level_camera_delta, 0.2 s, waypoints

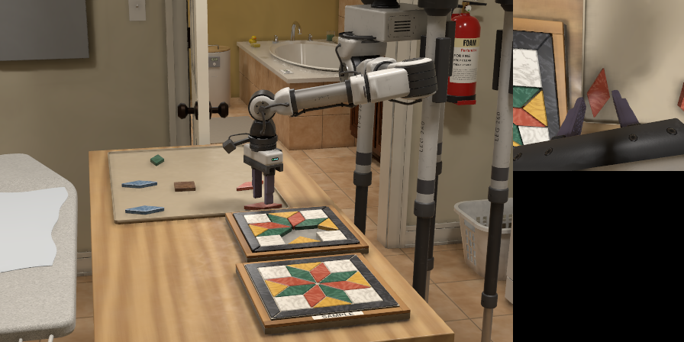R 15 619 1807, 0 100 0, -49 0 87, 44. Base. Camera 655, 0 29 96, 100 0 0

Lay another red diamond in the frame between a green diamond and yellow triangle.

R501510500500500500500
